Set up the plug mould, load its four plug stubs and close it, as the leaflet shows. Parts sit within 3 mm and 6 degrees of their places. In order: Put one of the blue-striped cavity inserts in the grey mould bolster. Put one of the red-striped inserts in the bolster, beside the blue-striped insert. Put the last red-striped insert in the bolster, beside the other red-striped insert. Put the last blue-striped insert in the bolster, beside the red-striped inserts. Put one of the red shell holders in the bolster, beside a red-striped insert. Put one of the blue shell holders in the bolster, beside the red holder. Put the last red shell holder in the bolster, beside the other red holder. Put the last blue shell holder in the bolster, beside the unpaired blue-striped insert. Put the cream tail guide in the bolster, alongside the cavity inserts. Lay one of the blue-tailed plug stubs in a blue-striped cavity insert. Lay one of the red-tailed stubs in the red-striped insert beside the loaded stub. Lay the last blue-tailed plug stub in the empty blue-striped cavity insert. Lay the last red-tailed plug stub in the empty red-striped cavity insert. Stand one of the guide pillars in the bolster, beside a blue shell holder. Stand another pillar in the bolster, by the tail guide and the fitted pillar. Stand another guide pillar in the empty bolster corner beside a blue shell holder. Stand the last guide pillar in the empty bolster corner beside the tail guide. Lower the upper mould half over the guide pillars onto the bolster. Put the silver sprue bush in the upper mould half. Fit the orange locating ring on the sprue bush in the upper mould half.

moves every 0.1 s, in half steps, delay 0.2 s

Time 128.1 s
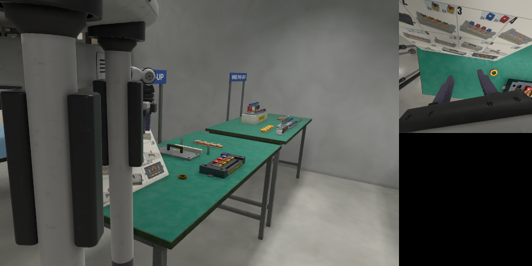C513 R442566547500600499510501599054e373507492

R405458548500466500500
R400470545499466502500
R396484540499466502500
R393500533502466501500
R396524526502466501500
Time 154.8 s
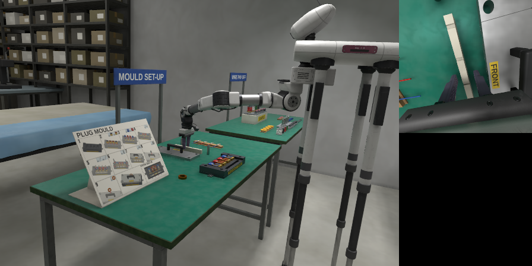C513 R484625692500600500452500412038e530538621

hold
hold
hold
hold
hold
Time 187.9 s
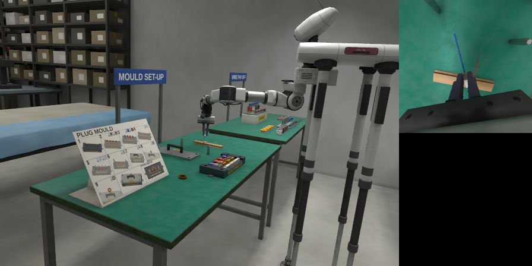C513 R515609716499600500400499505011e539532634

R538500411499462497500
R539500409498462499500
R539498409498462499500
R539498409498464499500
R538500411500464500500
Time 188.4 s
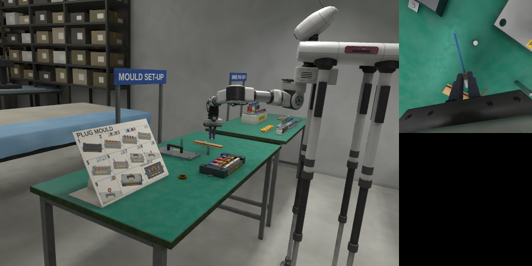C513 R526609692500600500404500472011e546529610

R536500410500464500500
R536500410500462500500
R538498411498462499500
R539500409498462499500
R539502409499464497500
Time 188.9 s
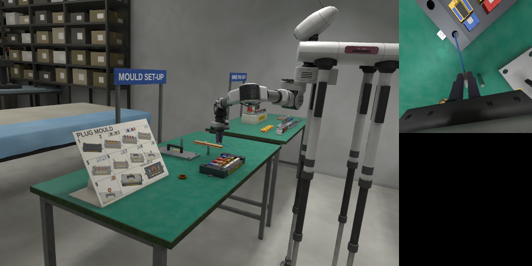C513 R536608669500600500419500442011e560525588

R539504409501464498500
R537508412500464500500e586498440
R533516422498466499500
R527524437498472499500
R516530463500482500500
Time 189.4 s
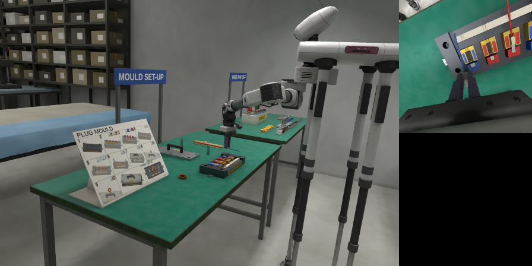C513 R546610646500600500442500418011e581522570

R507530485500492500500
R499520497
hold
hold
hold
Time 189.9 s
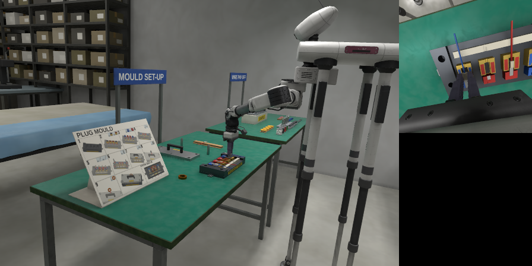C513 R549616639501600500452500412011e589525565

R500506500
R502512501499498502500
R502514501
R502514501
R500514500
R500512500
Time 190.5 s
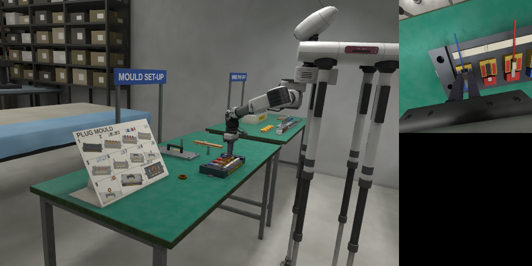C513 R549618639500600499452499412011e588526565

hold
hold
hold
R500500500500500500510
R500500500500500500508
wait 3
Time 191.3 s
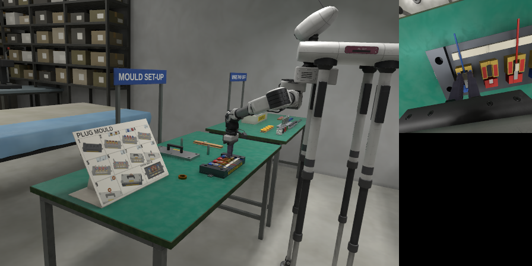C513 R549620639500600499452499412011e588527566

hold
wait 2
R499482502500502500500
R496466507500508500507
R491460527500518500500
R483466551500526500500
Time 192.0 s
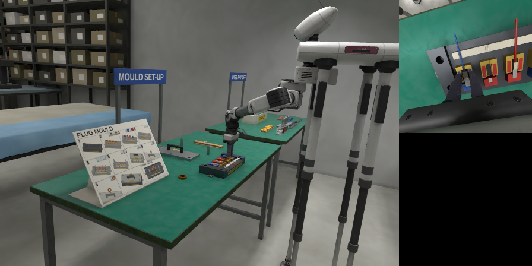C513 R549618639500600499451499413019e588527566

R477478568500532500500
R474486578500536500500
R474492582500538500500
R474496582500538500500
R472500581500538500500
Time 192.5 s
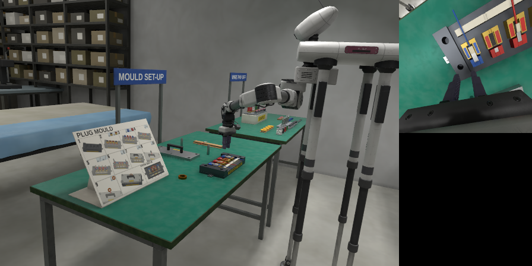C513 R544611654500600499430499428026e576523573

R471500583500538500500
R473500584502538501500
R474500582502536501500
R474500582500536500500e451518569
R472500581500538500500
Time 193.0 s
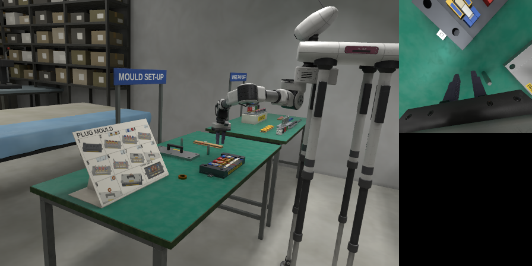C513 R536611676500600500410499456026e558526591

R474502582500538500500
R472500581502538501500
R474500582502538501500
R472500581500536500500
R473500584500536500500
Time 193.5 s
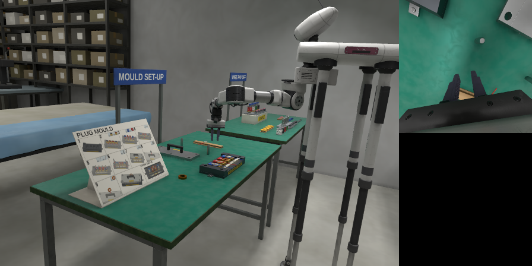C513 R529611697500600500401500489026e546529610

R473502584500538500500
R474502582502538501500
R472504581502538501500
R472506581500536500500
R473510579500536500500
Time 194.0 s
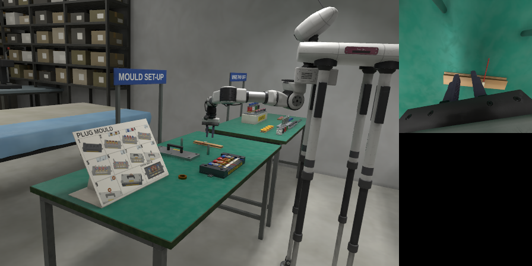C513 R521611719500600500403500522026e540532631

R476516570502534501500
R481522559502530501500
R487526537502520501500
R495528516500510500500
R498518503
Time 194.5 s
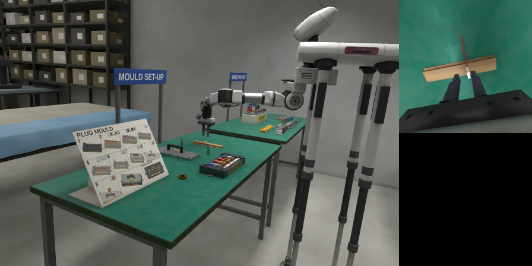C513 R515615737500600500413500550026e539537651

hold
hold
hold
R500518496
R500532493501498503500
R500538493
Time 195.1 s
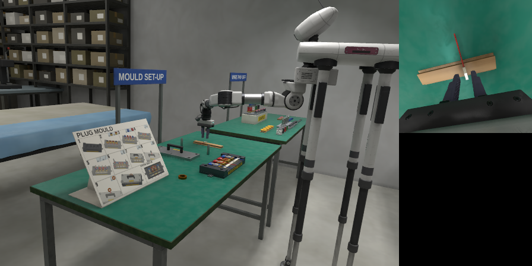C513 R515618738500600500415500552026e539539654

R499528497500498500500
R501516498
R500506500
hold
R500500500502500501474
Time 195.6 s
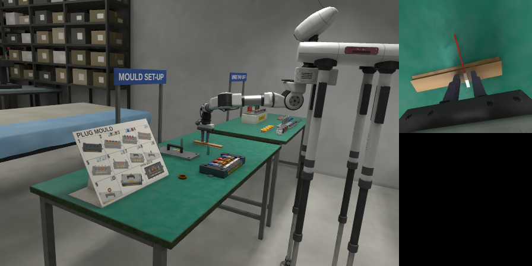C513 R515625737500600500414500551026e539543654

hold
R500500500500500500500
hold
hold
hold
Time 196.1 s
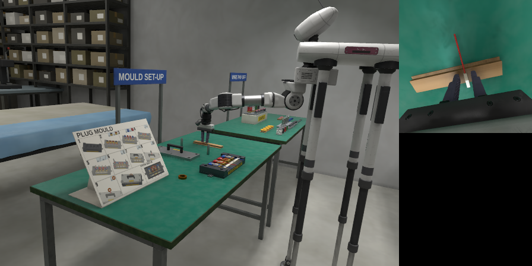C513 R515625737499600501414499551023e539543653

hold
hold
R500482500500498500500
R500462496500492500500
R504444481500482500500
R509438461500474500500
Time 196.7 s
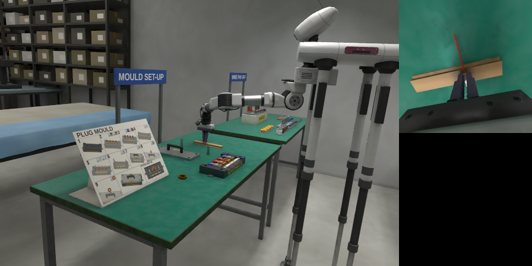C513 R515624737500600500414499551007e539542653

R514446438500468500500
R518460420500464500500
R522476410498462499500
R524486407499462497500
R523494404499462497500e519490404
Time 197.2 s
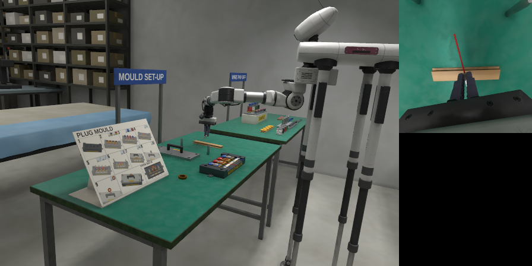C513 R518611725499600501404499529007e539533639

R523496404500464500500e524492407
R522498406500464500500
R522500406498462499500
R522498406498462499500
R523500404498464499500
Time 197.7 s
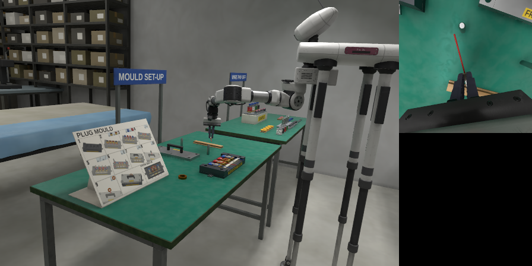C513 R524609700499600500400499496007e544529615

R523500404500464500500
R523500404500462500500
R522498406501462498500
R522498406501464498500
R522500406498464499500
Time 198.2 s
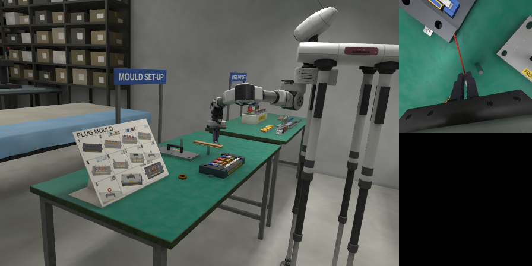C513 R530609675499600500407499462007e556526593

R523500404498462499500
R522500406500462500500e580494434
R520502405500464500500e581496439
R522504406500464500500e584494446
R524508407498464499500e586494451
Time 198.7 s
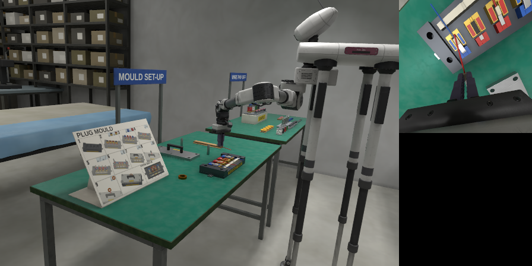C513 R536608651499600500425500434007e575523574

R520516416498466499500e575500461
R515522432500472500500
R508528460500482500500
R503530483500492500500
R499522497
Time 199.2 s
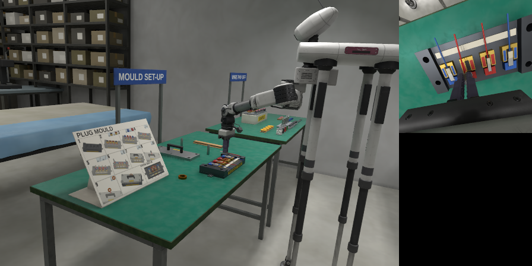C513 R542611628500600500449500414007e595522563

R500508500500498500500
hold
hold
R499508502
R500514504
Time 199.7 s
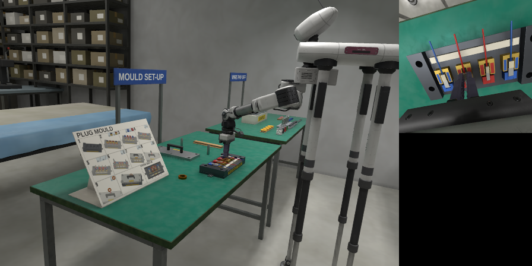C513 R542616626500600500452500412007e596525562

R500516504
R499514502498502499500
R500512500
R500512500
hold
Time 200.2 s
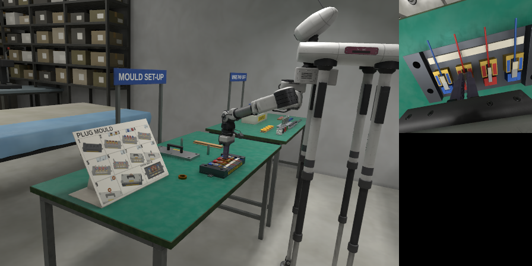C513 R542619627500600500452500412007e595526562

hold
hold
R500502500500500500510
R500502500499500502508
hold
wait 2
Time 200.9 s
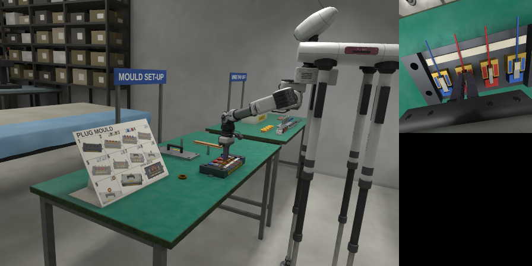C513 R542620627500600499452499413007e594527563

hold
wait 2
R502486504501500498505
R507474511
R519478530
R528490550502498501500
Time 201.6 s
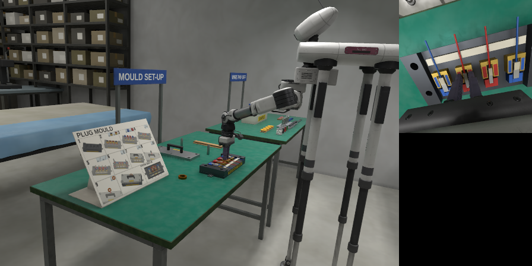C513 R542619627500600499452499412015e594526563

R531500554
R527504544
R515508525
R507514511
R502516501
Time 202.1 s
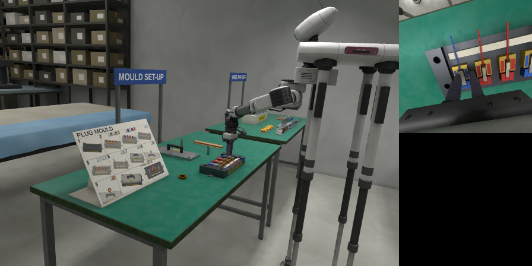C513 R548617638500600500452500412020e590526565

R500514500
hold
hold
hold
R500500500500500500480
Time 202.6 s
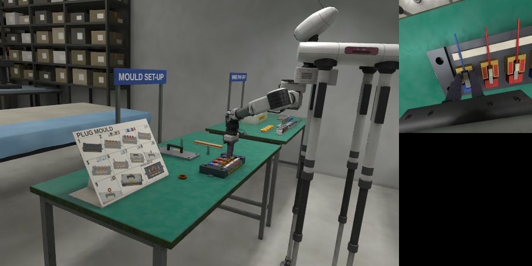C513 R549620639500600500452500412020e589528565

hold
hold
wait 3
R498500499
R497500501
hold
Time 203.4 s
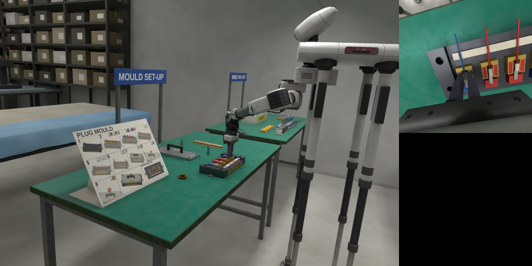C513 R549620639500600500452500412011e589528565

R499500502
hold
hold
R500500500500500500510
R500500500500500500508
hold
